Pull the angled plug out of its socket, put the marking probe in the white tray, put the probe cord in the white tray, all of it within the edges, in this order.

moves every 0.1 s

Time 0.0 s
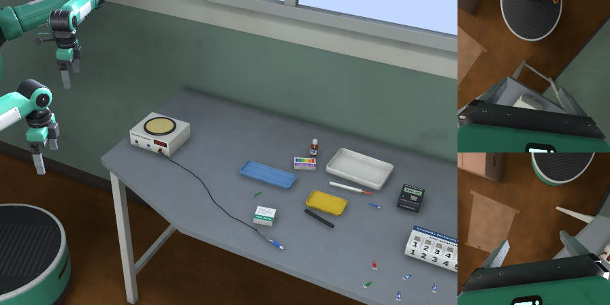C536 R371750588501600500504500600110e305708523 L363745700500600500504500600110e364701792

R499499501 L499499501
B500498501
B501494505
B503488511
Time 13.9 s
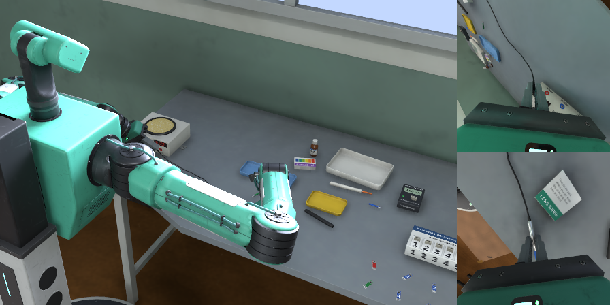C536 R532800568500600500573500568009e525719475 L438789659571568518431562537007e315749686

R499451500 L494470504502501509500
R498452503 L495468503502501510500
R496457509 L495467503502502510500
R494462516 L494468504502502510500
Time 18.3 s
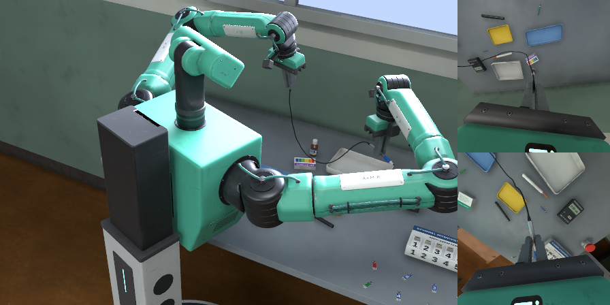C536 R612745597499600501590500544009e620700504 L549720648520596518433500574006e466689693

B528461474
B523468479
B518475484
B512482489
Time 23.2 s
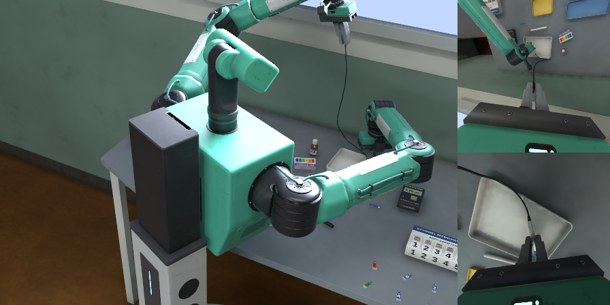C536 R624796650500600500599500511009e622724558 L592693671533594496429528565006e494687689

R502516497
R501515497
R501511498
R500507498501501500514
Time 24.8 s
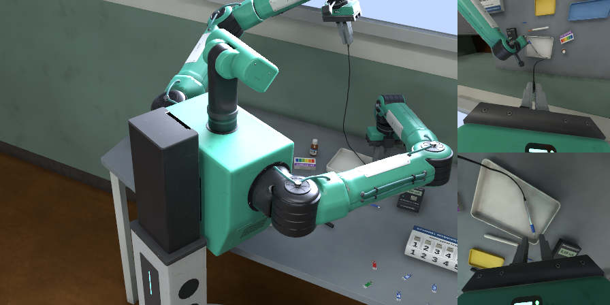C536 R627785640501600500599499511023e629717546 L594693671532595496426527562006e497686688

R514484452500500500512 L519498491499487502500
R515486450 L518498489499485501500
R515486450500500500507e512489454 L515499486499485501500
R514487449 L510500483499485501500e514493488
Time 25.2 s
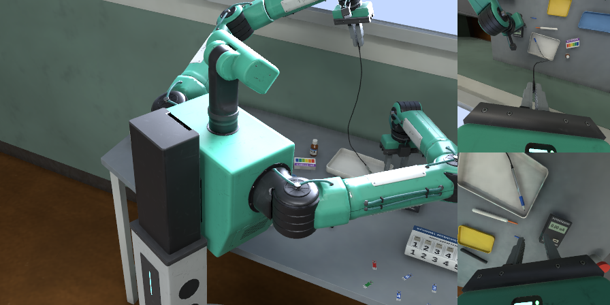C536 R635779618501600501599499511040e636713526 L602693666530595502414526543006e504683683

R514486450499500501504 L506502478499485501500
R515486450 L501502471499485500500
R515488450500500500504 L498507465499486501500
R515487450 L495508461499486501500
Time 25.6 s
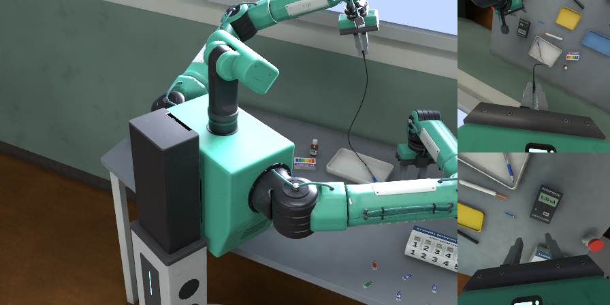C536 R642773597501600501599499511048e639710506 L603695654528596507406526523006e507680680

R514486452 L493510458498486500500
R510489462 L493514458498486500500
R506492473 L497518460498486500500
R503496487 L504522465497486499500
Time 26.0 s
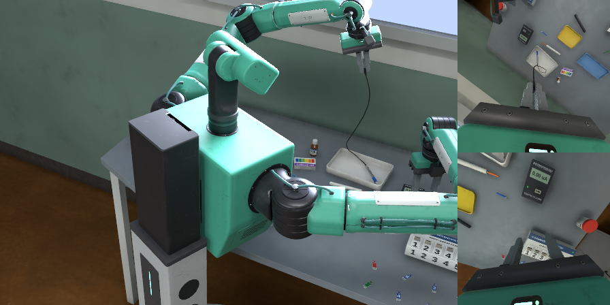C536 R646769582501600501599499511048e638709489 L602701637527596511404527503006e512679677

R501498496499500500503 L512525471497487499500
L523529481497487499500
L533532491497487498500
L539533500497488498500
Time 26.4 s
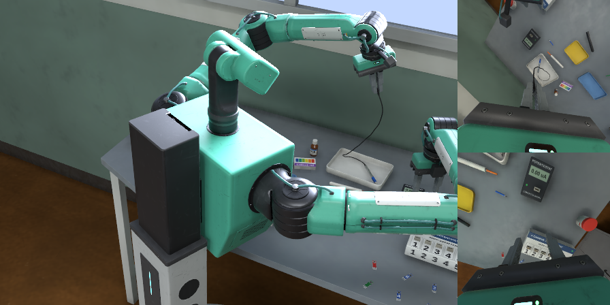C536 R647770582501600500599499511051e638709489 L614714630526596512405528483006e521683672

L542532507497490498500
L543531513497491497500
L542531516497491497500
L541531519497490497500
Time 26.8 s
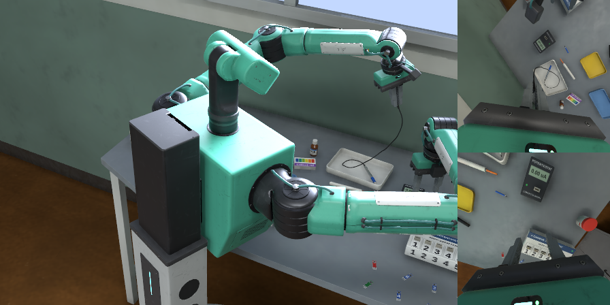C536 R646769582501600500599499511051e638709489 L632728635527596511409529469006e531691666

L539531521497490497500
L533531523496490497500
L524530523495489497500
L511527522495489497500
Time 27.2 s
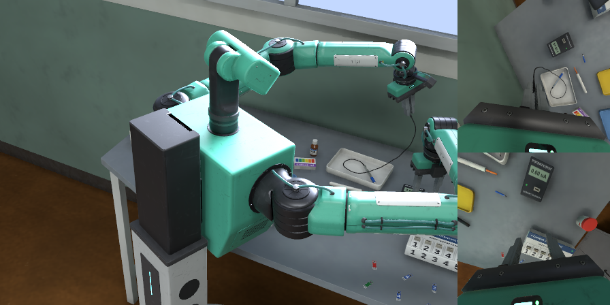C536 R647770582501600500599499511051e638709489 L644741644528596509416529454006e538699660

L499524520495489498500
L486520517494489498500
L476517513493489499500
L467515511493490499500
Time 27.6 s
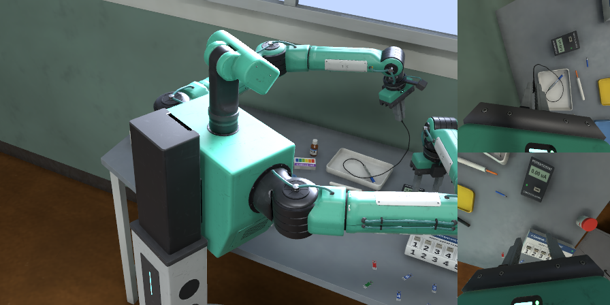C536 R646769582501600500599499511051e638709489 L638750650529595506425527439006e533706668

L463514510493490500500
L460514510492490500500
L460515509492490500500
L460516510491490501500
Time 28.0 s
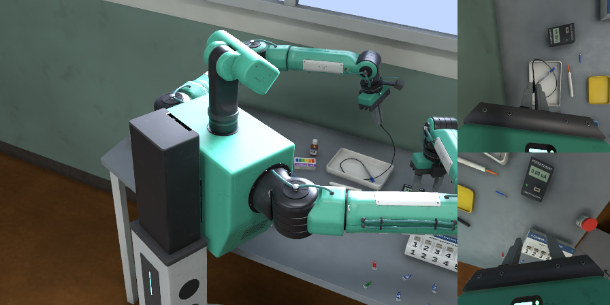C536 R646769582501600500599499511051e638709489 L622756654530595500436520426006e519711681

L462517510491490502500
L466518510491491502500
L469519510491491502500
L474522510490490502500
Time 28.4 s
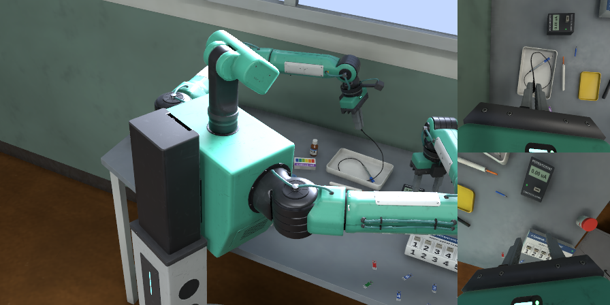C536 R646769582501600500599499511051e638709489 L609764658529595491446509416006e505717689

L478524510490490503500
L483527510490491503500
L487529509491491503500
L492531508491491503500
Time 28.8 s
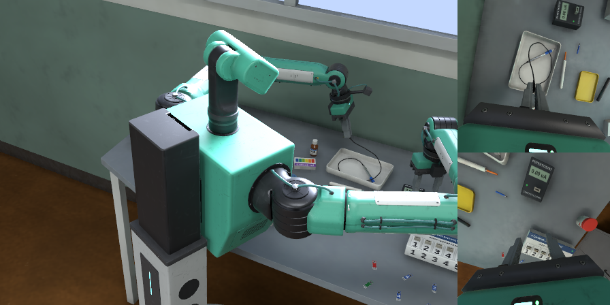C536 R646769582501600500599499511051e638709489 L602776661526595482458494409006e497725693

L497530507491492503500
L501527507492493503500
L502524506493494503500
L503523505494494503500
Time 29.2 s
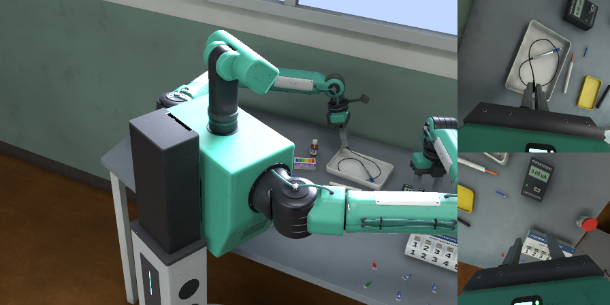C536 R646769582501600500599499511051e638709489 L603788664524593474468482407006e496732692

L504523504494494503500
L505524504494494503500
L505523504494495502500
L504519503495496502500
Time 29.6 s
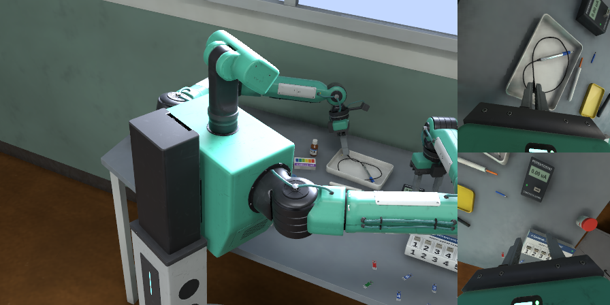C536 R646769582501600500599499511051e638709489 L605798666523592467476472407006e499738690

L503513502497497502500
L501506501499498501500
hold
hold
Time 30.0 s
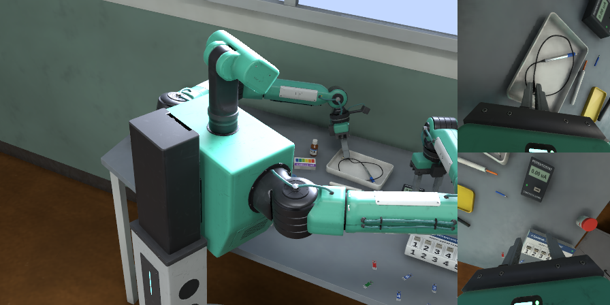C536 R646769582501600500599499511051e638709489 L606801666523591466479470407006e500741689

hold
hold
L499499501
R499499501 L498499501
hold
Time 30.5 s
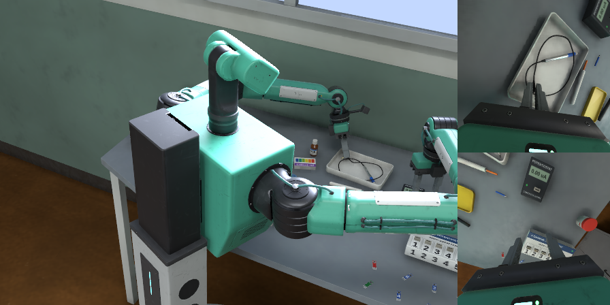C536 R646769582501600500599499511051e638709489 L606801667523591466479470407006e500741689

R498499500
L499499500
hold
L499499500500500500522
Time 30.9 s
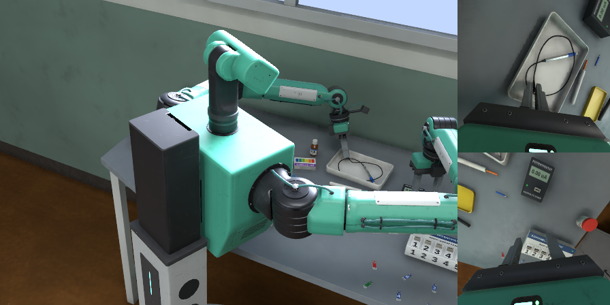C536 R646769582501600500599499511051e638709489 L605801667523591466479470407006e500741689

hold
hold
hold
hold
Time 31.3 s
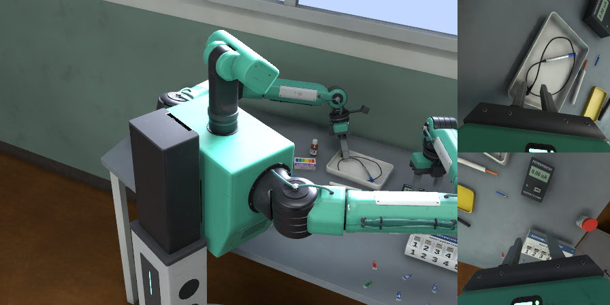C536 R646769582501600500599499511051e638709489 L605801667522591466479470407028e500741689

hold
hold
hold
hold
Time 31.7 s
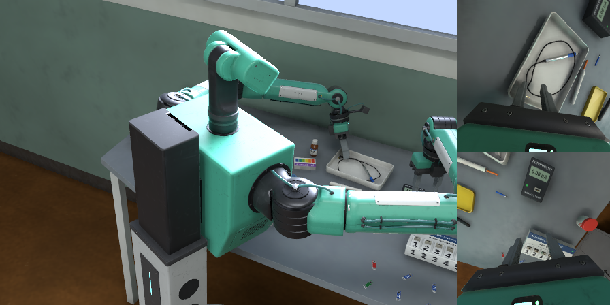C536 R646769582501600500599499511051e638709489 L605801667522591466479470407028e500741689

hold
L498494501
L497489503e499492502
L495482506
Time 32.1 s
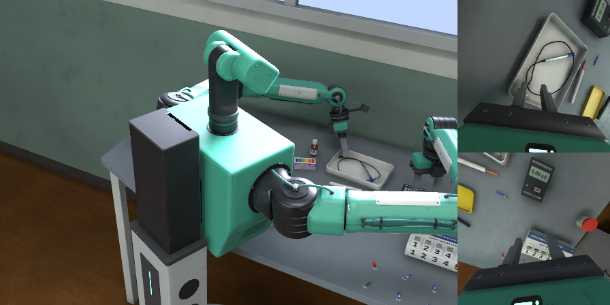C536 R646770583501600500599499511051e638709489 L605799667522591466479470407028e499739690

L494477507500500500504
L494472504501501500500
L496469499503503499518
L498465489506506499500
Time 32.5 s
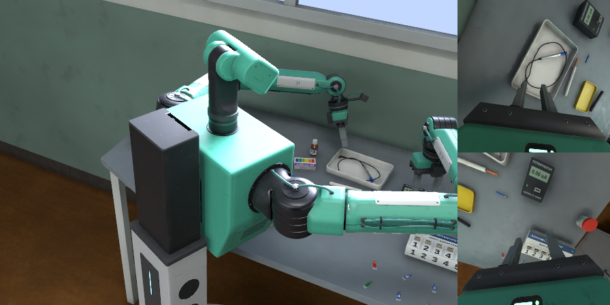C536 R646769583501600500599499511051e638709489 L603788669522592467477472407028e497733691

L501461480510508500532
L503458474512510500500
L503458473512510499523
L503458473511510499500
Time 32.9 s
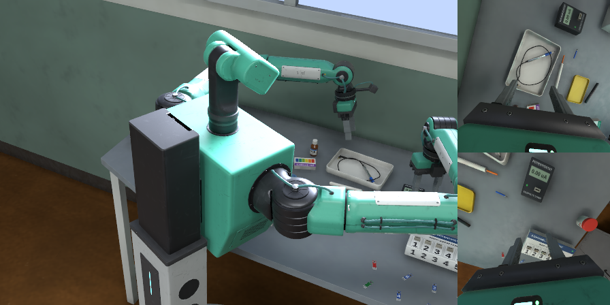C536 R646769582501600500599499511051e638709489 L605772660520596479465487407074e502723691

L503460475511509499506
L503467480509508499500
L501477486506505500500
L500488493503503500500
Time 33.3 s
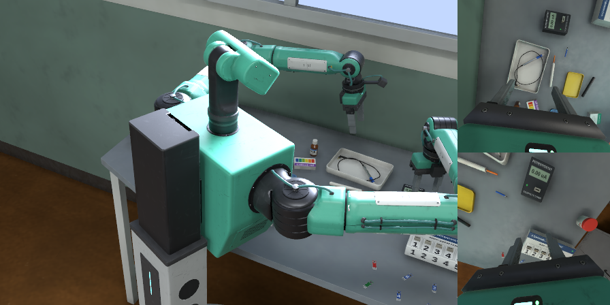C536 R646769582501600500599499511051e638709489 L607758652519598490455499411080e508713688

hold
hold
hold
hold
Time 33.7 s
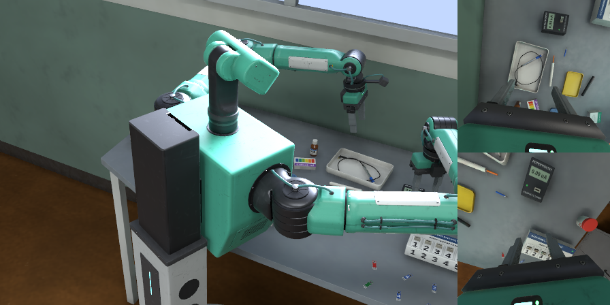C536 R646769583501600500599499511051e638709489 L607757651519598490454500411080e509713687

hold
hold
hold
hold
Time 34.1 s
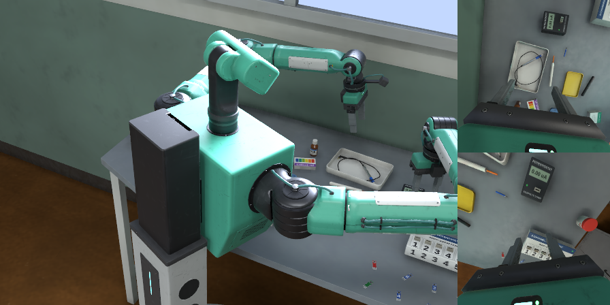C536 R646769582501600500599499511051e638709489 L607757651519598490454500411080e509713687

done
